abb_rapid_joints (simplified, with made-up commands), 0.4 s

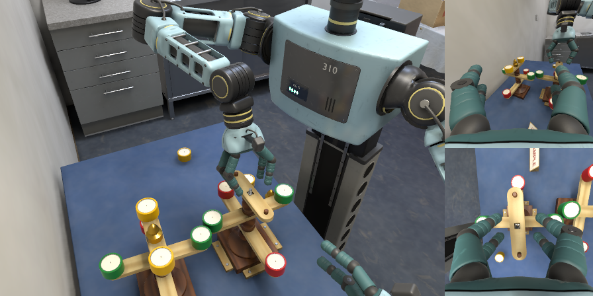R joints 105 31 -98 124 -85 63 -68, 354 28 253, 8 35 -93, 95 -32 -3, 52, tips 18 -34 131, 19 34 131, -19 33 131, -19 -34 131. L joints 24 52 -4 82 136 -87 8, 498 278 331, 16 -99 -7, -98 -15 -13, 112, tips 19 66 131, 19 -66 131, -19 -66 131, -19 66 131. Torso joints 739. Base. Camera 760 390 808, -51 -57 -65, -74 68 -1
T_ROB_R: MoveAbsJ [105.4,30.9,-97.6,123.8,-84.7,62.8,-68.2], v10, fine, tool0;
T_ROB_R: g_MoveTo 52.0;
T_ROB_R: Set_thumb [18.4,-34.2,131.4];
T_ROB_R: Set_index [18.6,34.1,131.3];
T_ROB_R: Set_middle [-18.6,33.5,131.0];
T_ROB_R: Set_ring [-18.6,-34.4,130.9];
T_ROB_L: MoveAbsJ [24.0,51.8,-4.0,81.6,135.5,-86.5,8.2], v10, fine, tool0;
T_ROB_L: g_MoveTo 111.7;
T_ROB_L: Set_thumb [18.6,66.1,131.0];
T_ROB_L: Set_index [18.6,-66.2,131.0];
T_ROB_L: Set_middle [-18.6,-66.2,131.0];
T_ROB_L: Set_ring [-18.6,66.2,131.0];
Set_torso [739.4];
Set_base [0.0,0.0,0.0];

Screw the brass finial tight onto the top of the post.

T_ROB_R: MoveAbsJ [110.4,28.5,-95.6,120.5,-78.5,70.6,-54.6], v80, fine, tool0;
T_ROB_R: g_MoveTo 51.8;
T_ROB_R: Set_thumb [18.4,-34.0,131.3];
T_ROB_R: Set_index [18.6,33.7,131.2];
T_ROB_R: Set_middle [-18.6,34.3,131.0];
T_ROB_R: Set_ring [-18.6,-34.4,130.8];
T_ROB_L: MoveAbsJ [24.0,51.8,-4.0,81.7,135.5,-86.5,8.2], v10, fine, tool0;
Set_base [0.0,0.1,0.0];
